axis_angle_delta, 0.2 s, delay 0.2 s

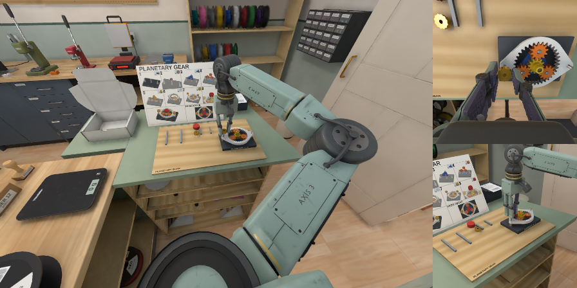R 704 -177 95, 0 0 -100, -9 -100 0, 24. Camera 235 -20 491, 69 -18 -70, -25 -97 0

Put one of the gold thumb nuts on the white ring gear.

position: 0.2 0.0 -0.1; rotation: 0.21 -0.97 0.10 0.1; gripper: 1.9
